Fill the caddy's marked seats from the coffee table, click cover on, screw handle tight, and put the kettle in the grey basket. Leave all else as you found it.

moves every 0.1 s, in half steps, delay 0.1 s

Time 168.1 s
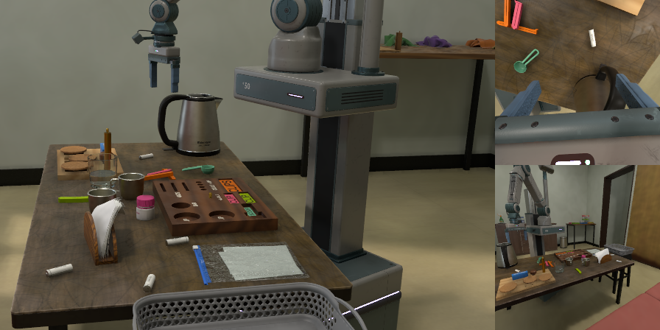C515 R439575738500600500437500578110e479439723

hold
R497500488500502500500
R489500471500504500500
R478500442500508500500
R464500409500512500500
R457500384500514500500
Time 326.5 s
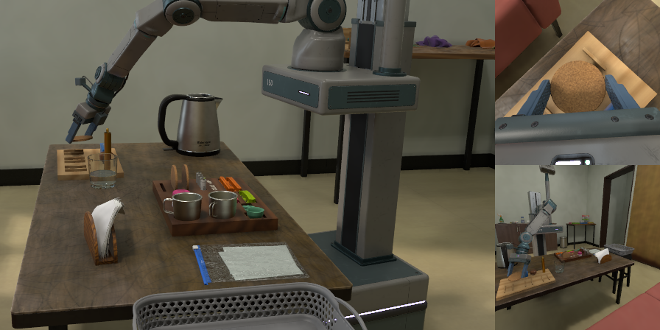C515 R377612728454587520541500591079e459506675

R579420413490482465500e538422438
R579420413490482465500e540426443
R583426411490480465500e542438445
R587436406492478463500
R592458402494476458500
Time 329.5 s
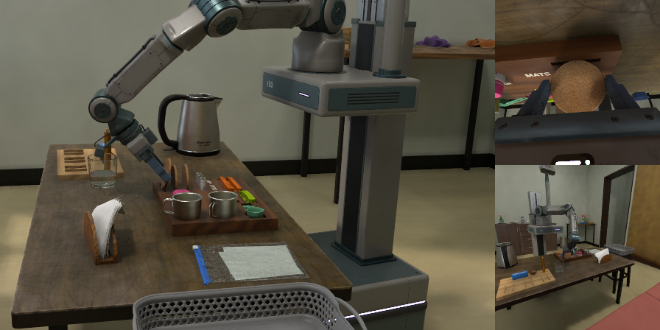C515 R452617644564575517475500597079e482515634

R492506497507500473500
R494502499504500481500
hold
hold
hold
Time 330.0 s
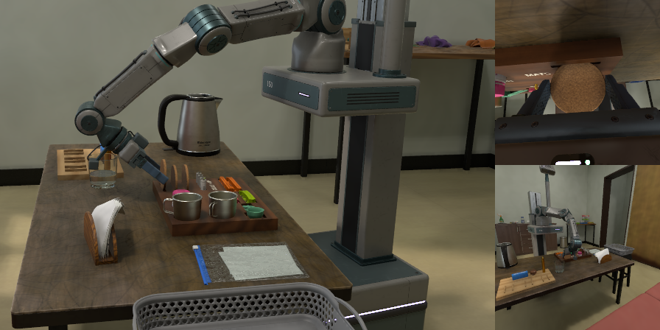C515 R451617644573566519475500597079e477524640

R498508500503500494500
R498514500503500490500
R498518500501500492500
R500516500500500498513
R502512500
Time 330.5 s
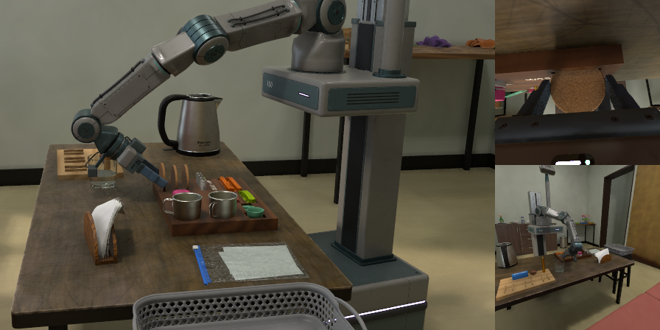C515 R451620644576562520474500597079e475530644

hold
hold
hold
hold
R500488500
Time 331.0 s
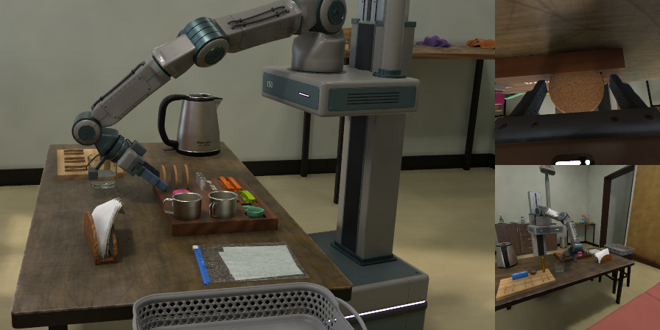C515 R451621644576562520475500597092e475531644

R500474500
R498454502500502500500
R495440509500504502500
R481432528499516508500e497424492
R465434550498528516500e487416507
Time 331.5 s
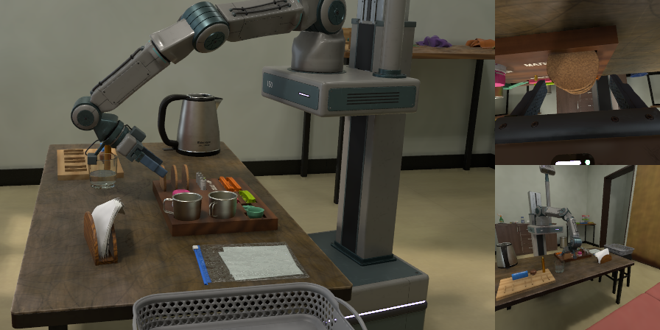C515 R449609646575564516480500598092e476518641

R450436574496540523500e481410526
R441436585499548528500
R436436593501550530500
R434440596503550530500
R430450600507554529500e481442552
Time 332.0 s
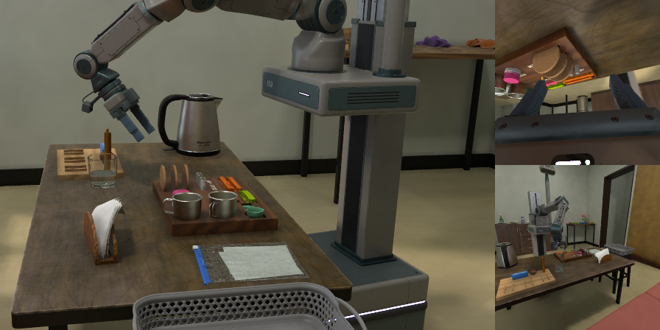C515 R434592669557581487522500598092e470495652

R427464604511556531460e481460550
R423482611515556531460e479478550
R422496615517558530464e479490550
R422504617521558528500e477506549
R422504619525558525500e480514542
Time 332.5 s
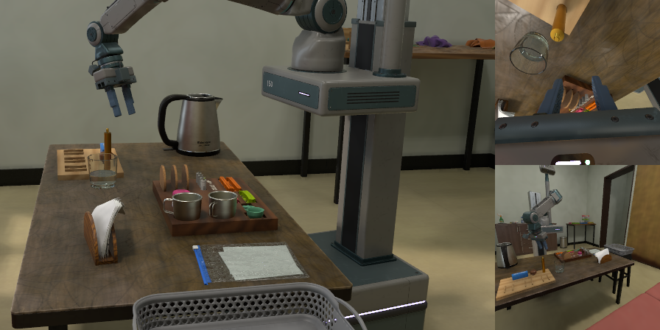C515 R414588698523595478568500573041e464490666

R424506621529558523500
R428510620528558519500
R437530605526550515500
R447552586523540512500e481566532
R467574552517524506500e486572522
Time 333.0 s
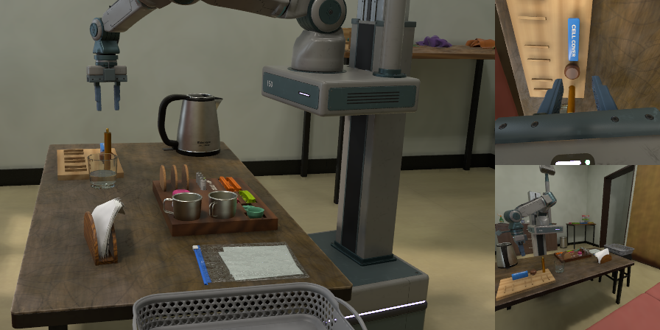C515 R398592726502600494593500536041e460496676

R486584522508512503500e492564515
R496570504e495548511
R500546498
R500522496
hold
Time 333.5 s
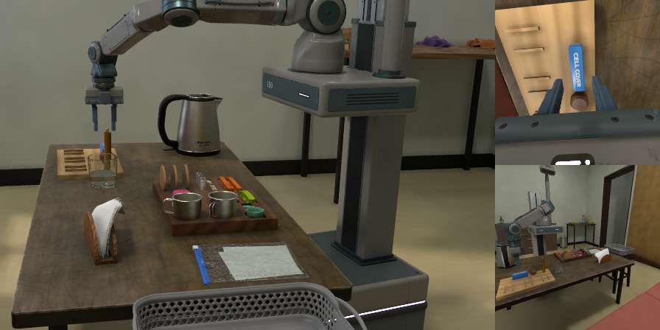C515 R395608731500600500596500528041e457510680

hold
hold
R500510500
R500522500
R500544502
R500558502500502500500
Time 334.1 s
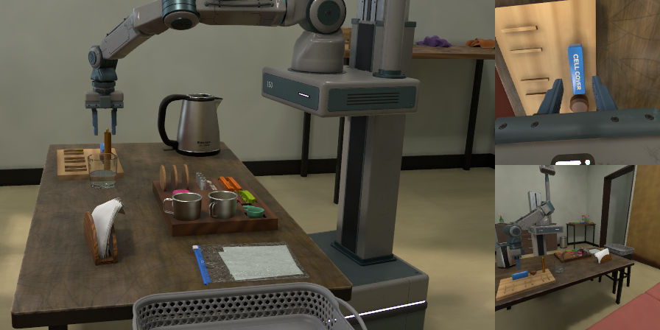C515 R395611730500600500596500528041e457512681

R500562502
R500554500
R500538500
R500522500
Re502508500
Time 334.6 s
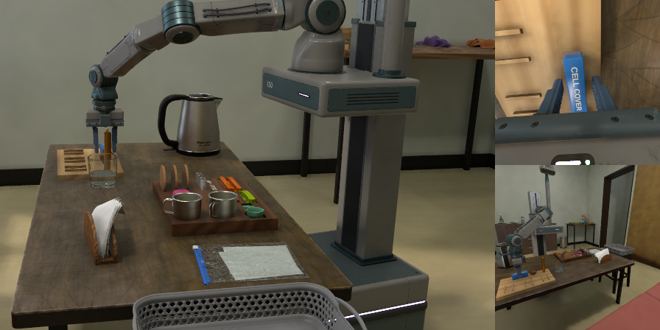C515 R395625731500600500596500527041e457521685

hold
hold
R500500500500500500474
hold
hold
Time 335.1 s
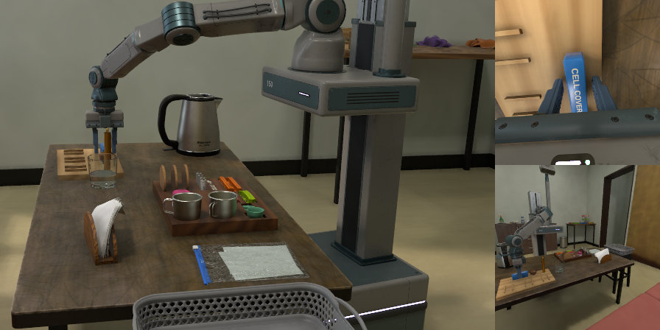C515 R395625731500600500596500527023e457523685

hold
hold
R500500500500500500492
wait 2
R500480500
R500456500
R500430498e502452478
R506414495e501440472
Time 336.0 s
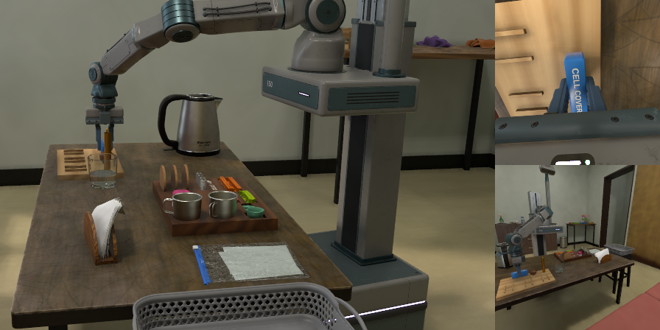C515 R395619731500600500596500527023e457517683

R518406482e511428453
R538414464e521422433
R564442437e531428414
R584470417e544436401
R596490403e553448396
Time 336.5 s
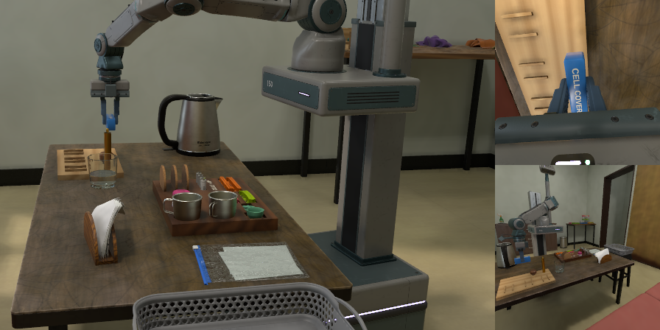C515 R403600723499600500596500527023e461501669

R600496401e560452401
R600500401e565456409
R600502401e569458416
R600502401e574462422
R600502401e579464427
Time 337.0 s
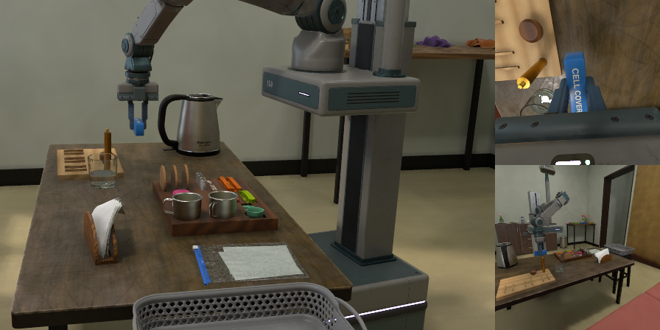C515 R431598694500600500596500527023e481485640

R598500403e585464431
R598500403e590468436
R600500401e594468442
R600500403e597470449
R594502405e596472458
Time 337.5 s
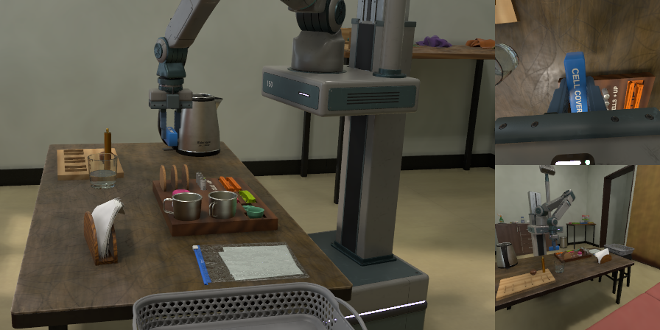C515 R457598668500600501596500527023e505476623

R587508412e589482464
R567530434e561508469
R544554459e525534475
R518558482e500546482
R505546493
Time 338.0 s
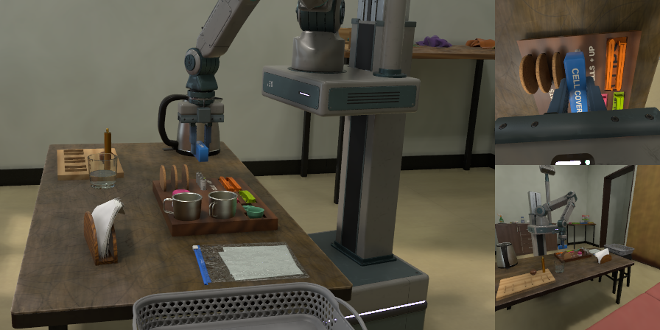C515 R475606651500600501596500527023e519480615

R500526498
R500510500498500500500
hold
hold
R498510500500502500500
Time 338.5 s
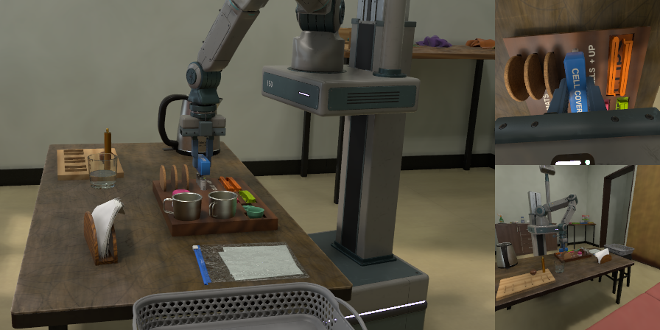C515 R475611650500600500596500527023e517483615

R496520500
R496524500
R500524500
R500526500
R500528500
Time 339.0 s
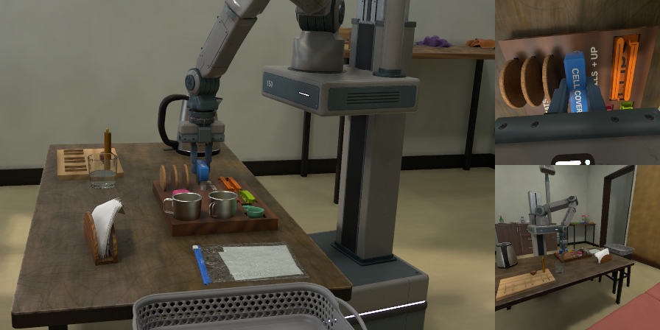C515 R474616650500600500596500526023e515487614

R500522500
R500514500
hold
hold
R500498500500500500500
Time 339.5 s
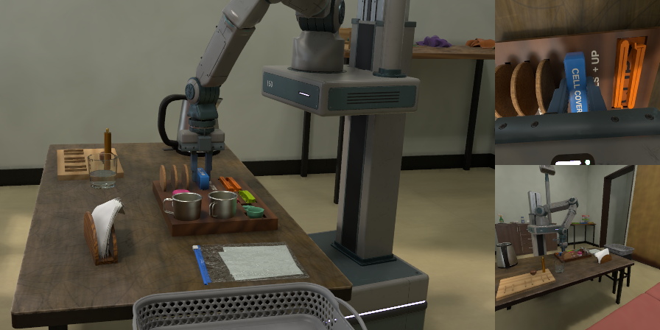C515 R474621650500600500596500527023e514492614

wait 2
R500506500
R500514500
R498518500
R500524500e498524496
R500528500e501532494
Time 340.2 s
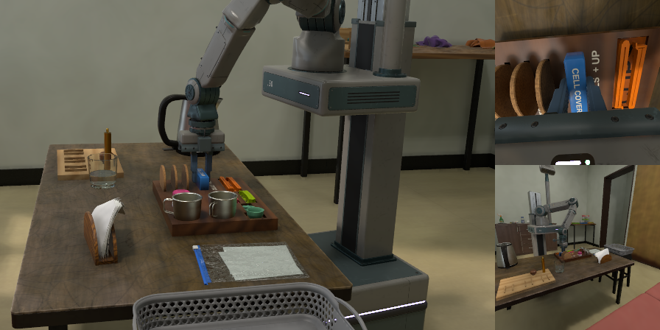C515 R474621650500600500596500527023e514493613

R498528498e498528496
Re498522496
R498522498
R498512498
R500502498
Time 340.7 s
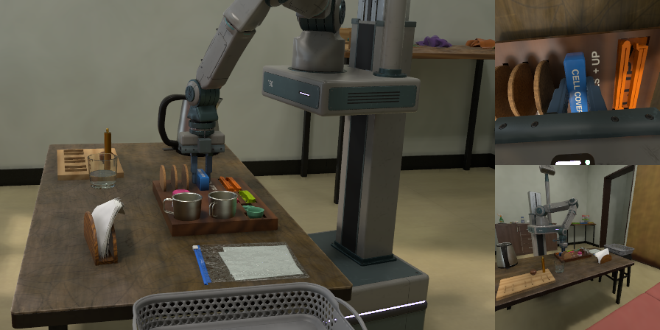C515 R474622650500600500596500527023e514494613

R500496498
R498490498
hold
hold
R500492500
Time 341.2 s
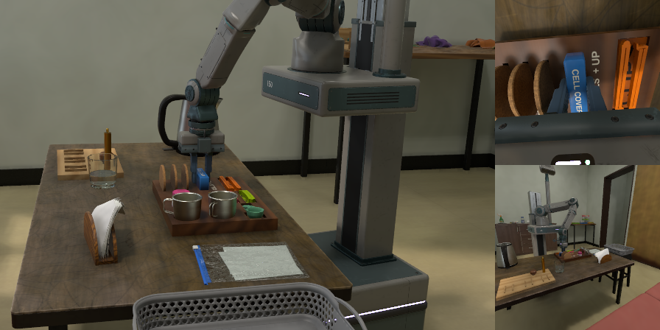C515 R474622650500600501596500527023e514493613

hold
hold
R500496500
R500500500498500498513
hold
R500498500500500500500
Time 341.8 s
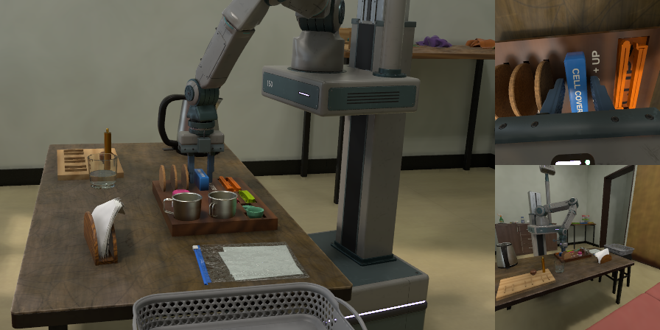C515 R474621650500600500596500527036e514493613

hold
hold
hold
hold
hold
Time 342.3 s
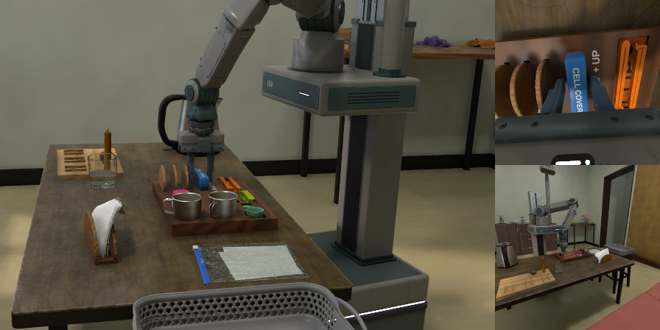C515 R474621650500600500596500527036e514493613

hold
R502468500
R500432500e519438508
R500408502e526418515
R494404505500498500500e524416522
R474402517500488500500e511422529
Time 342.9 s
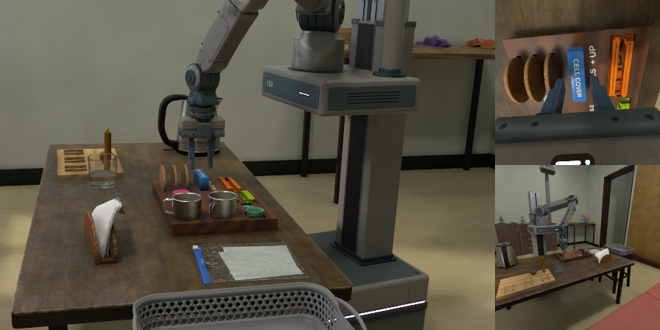C515 R474609650500600500596500527036e517482615

R451408531502476500504
R423434550502462500500
R400462563500452500500
R387484570500446500500e408516540
R387494570500444500500e406528542
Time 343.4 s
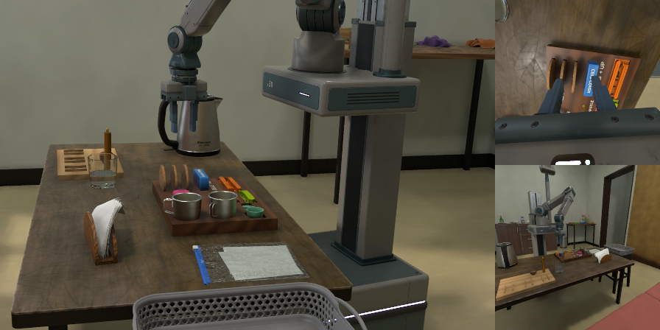C515 R456589662500600500583500555040e505470627

R387500570500442500500e407534548
R385500573500444500500
R387500572500444502500
R389500570500444502500
R391500568500446502500e425536570
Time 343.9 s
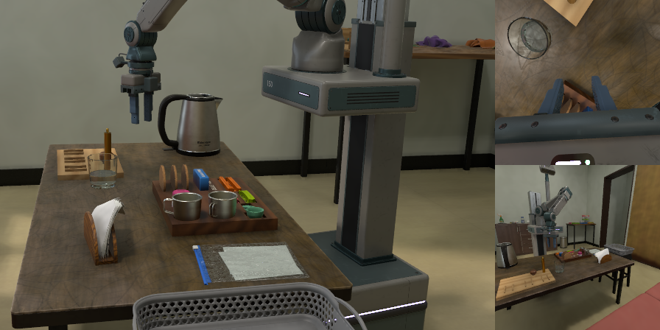C515 R426589681500600500545500590040e482478643

R398500563500450502500e433540568
R423500549498462500500e453532553
R451500531498476500500
R477500514500488502500
hold
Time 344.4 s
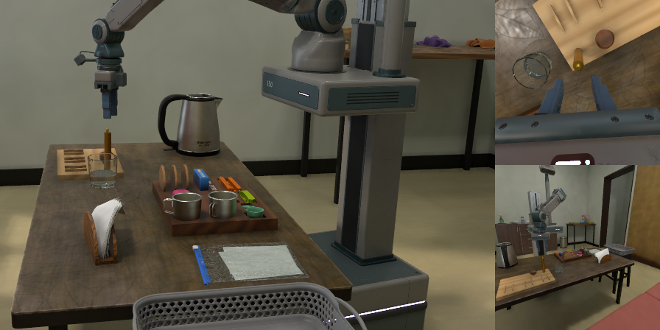C515 R407589694501600500512500599040e471485655

hold
hold
hold
R500512500
R498528500
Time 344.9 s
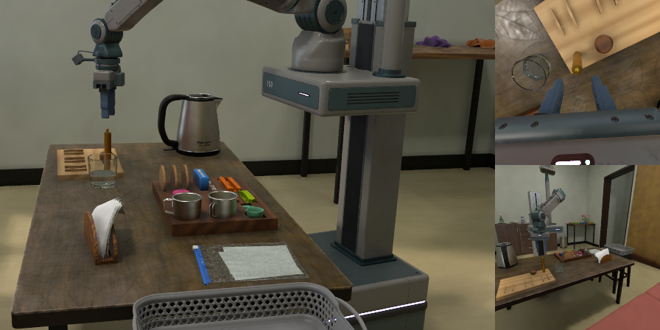C515 R406589695500600500510500599040e471485655

R498552500
R498570500
R498576500
R498568500e487550505
R498548500
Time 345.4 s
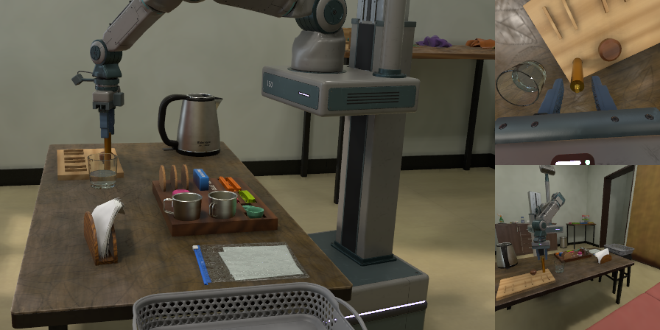C515 R405605695500600500511500599040e467494657

R498528500
hold
hold
hold
R500500500500500500470
hold
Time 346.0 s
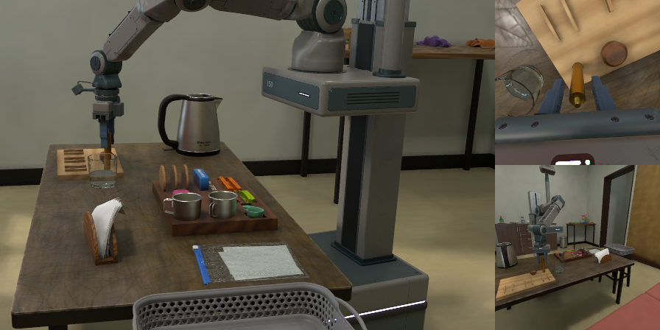C515 R405610695500600500511500599040e466499658

hold
hold
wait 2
R502486500500498500500
R508472495500492500500
R522454482500474500500
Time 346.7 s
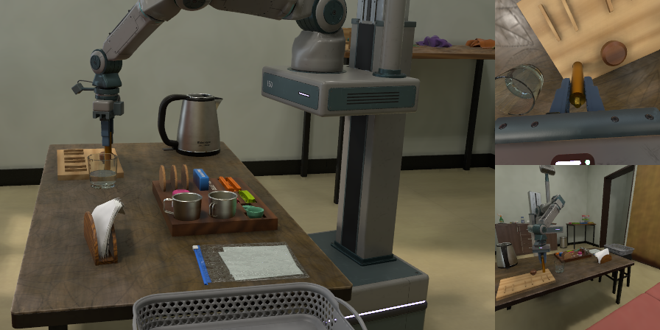C515 R405609694500600500509500600019e466498657

R538442464500452500500
R559436447500428500500e546418461
R574436436500412500500e558410460
R579436429500404500500e565404467
R579436429500402498500e568404477
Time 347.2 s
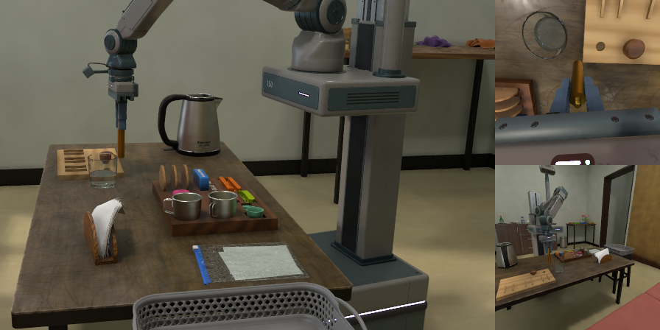C515 R421592680499600500445500584019e479474648

R579438431502400498500e571408484
R579442431500400500500e572414492
R581456429500402500500
R579472431500402500500
R579488431500402500500
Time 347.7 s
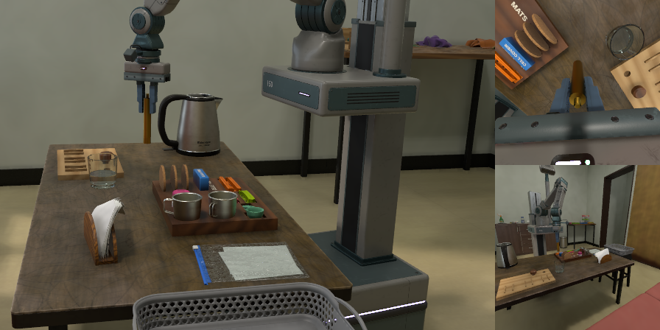C515 R440579663500600500401500517019e494456646

R579494431500402500500e544462501
R579498429500402498500e542470498
R579500429500402498500e538474500
R577500431500402500500e536476500
R579500431500402500500e536478498
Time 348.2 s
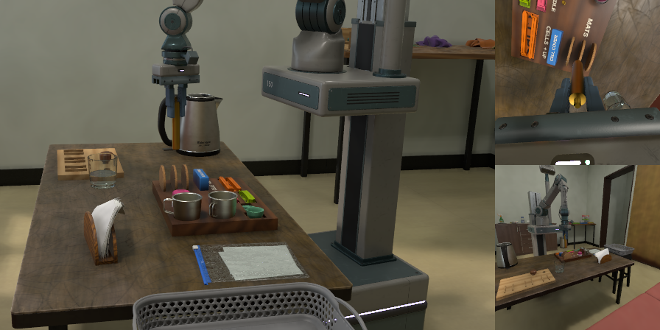C515 R460579645501600500426501433019e506446647

R579502431500404500500e532484495
R575508434500406500500e518490500
R566530443500418500500e490506499
R550552456500438500500e467526491
R529570473498464498500e452546483
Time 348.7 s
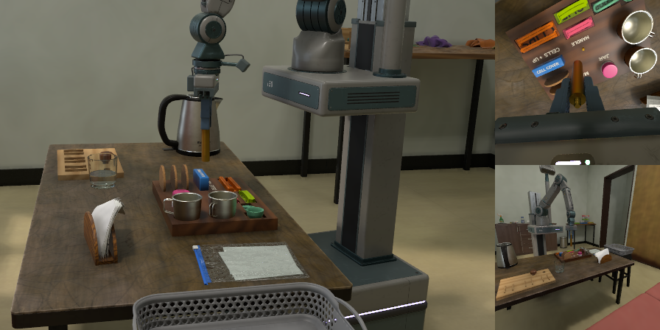C515 R480585627500600501504501400019e510445645

R513576487498484498500e451556477
R504562498e462548480
R500540500e476532486
R500518502e489516493
Re498504498
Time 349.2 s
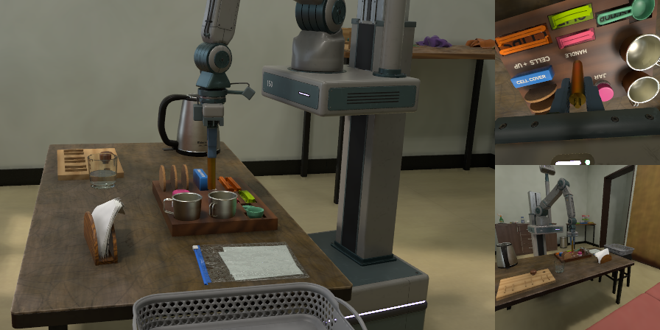C515 R482598625501600501511500401019e502454641

hold
hold
R498506498500498504500
R498514496501498506500
R500514498
R500512500500500502500
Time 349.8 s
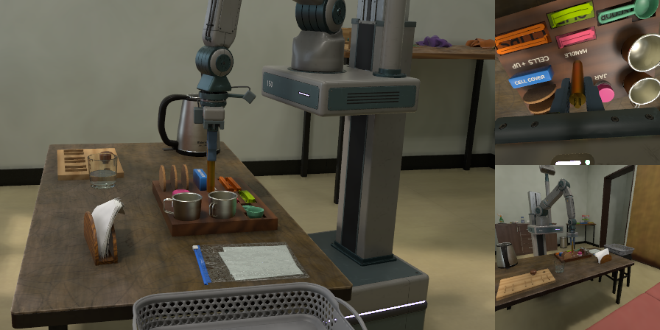C515 R482600625499600501512501401019e502456639

R500512502
R500512500
R500510500
R500506500
hold
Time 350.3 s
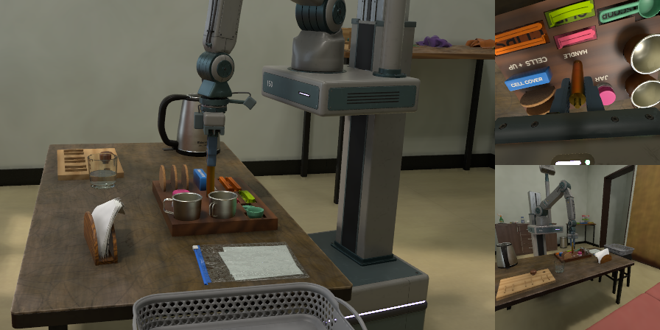C515 R482603625498600501512501401019e501459637

hold
R500504500500548500500
R500502498500596500500
R500502498500618500500
R500502498500620500500
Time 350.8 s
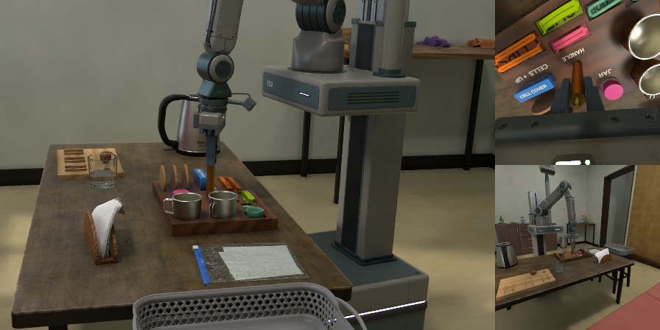C515 R482603625498600502469501405019e504459635

R500502498500620500500
R500502498500620500500e535512468
R500502498500622500500
R498502498502622500500
R498502498500620500500
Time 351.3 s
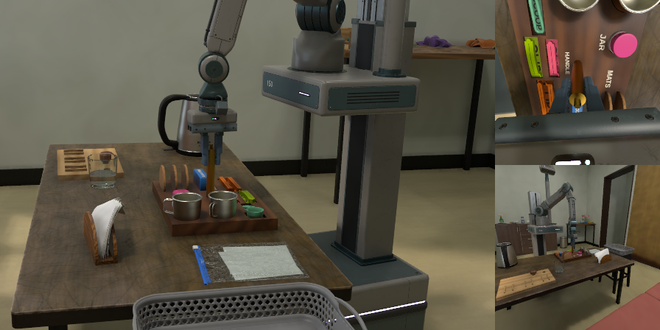C515 R482603625500600503404501473019e510461629

R498504498500620500500
R498504498500620500500e539522470
R498504498500622500500
R498504500500622500500
R498504500500622500500e526520477
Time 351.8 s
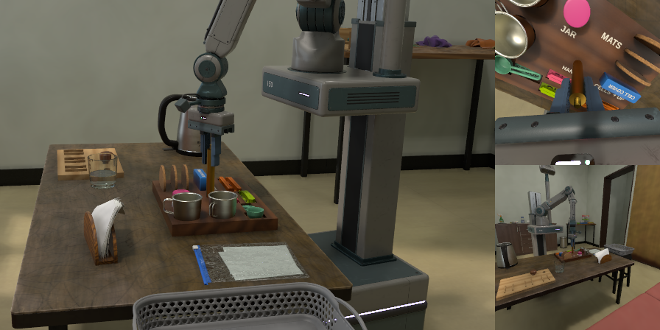C515 R482603625502600502440500580019e521465622

R500504500500620500500
R500504500500620500500
R500504500500620498500e521516486
R500504500500622498500
R500504500500622500500
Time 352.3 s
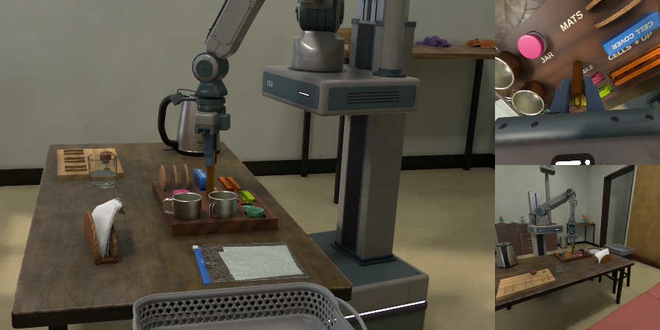C515 R481603625502600499533500594019e525468618

R500504500500620500500e517512488
R500504500500620500500
R502504500500622500500e517512490
R502504500500622500500
R502504500500620500500e515510492
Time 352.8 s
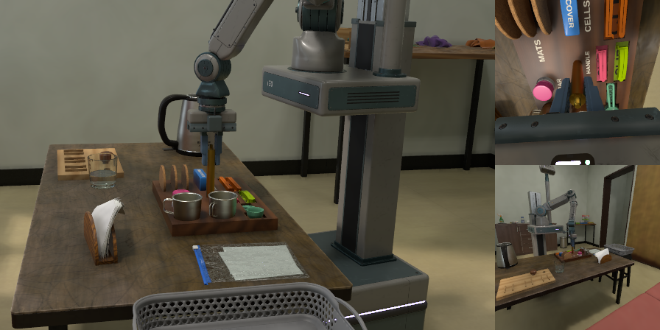C515 R482603625500600498599500514019e530471616

R502504500500620500500
R502504500500622500500e515512492
R502504498500622500500
R502504498500620500500e517514490
R502504498500620500500
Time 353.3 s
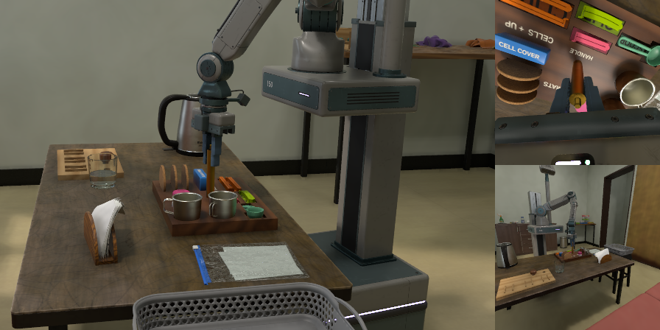C515 R482603625498600500548501412019e535473614

R502504498500614500500e515514490
R502504498500572500500
R502504498500528500500
hold
hold
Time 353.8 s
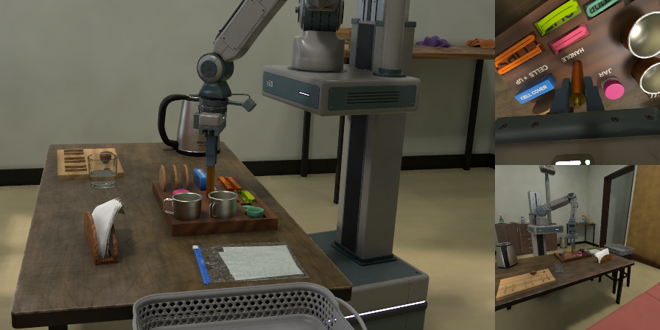C515 R482603625497600501486501401019e536475613

R500502498500500496531
R500500500499492494500
R498498500500452496500
R500498500498410500500e489490507
R500498500498388500500
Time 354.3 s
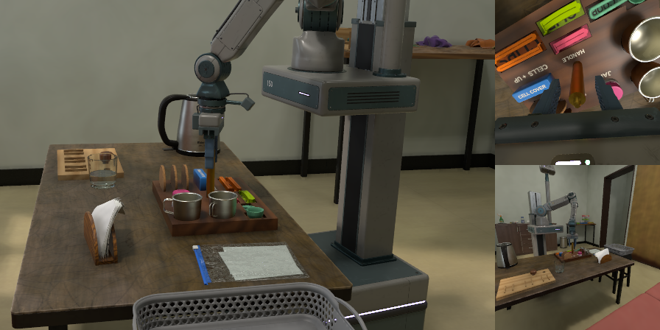C515 R482603625500600501509501400050e534474613

R500500500500382500500
R498500500500382500500e487490507
R500500500500382500500
R502500500500382500500
R500498500500382500500e479486512
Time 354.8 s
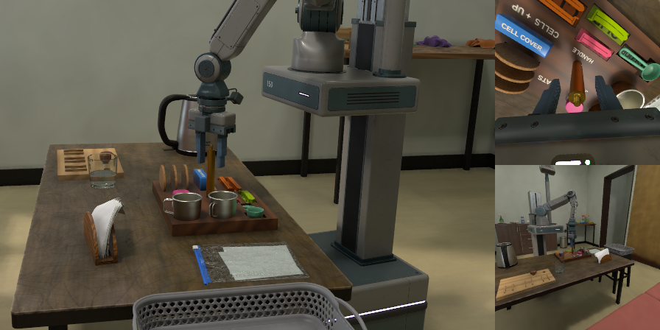C515 R482603624500600501592500460050e530470616

R500500500500382500500
R500500500500382500500e477486512
R500500502500382500500
R500500500500382498500e474486517
R498500500500384498500
